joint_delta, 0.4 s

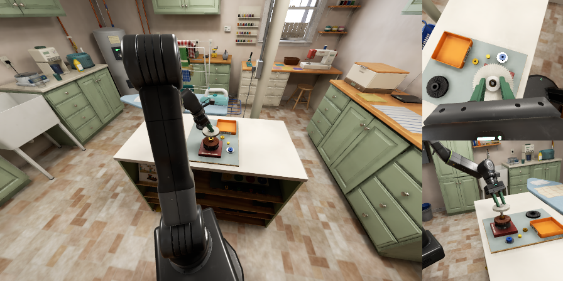R joints 11 32 92 -36 58 -76, 512 -251 184, -4 -49 -87, -100 8 0, 31. Torso joints 481. Camera -90 -30 669, 70 -26 -67, -35 -94 0

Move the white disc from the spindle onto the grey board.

R499495417527575444469
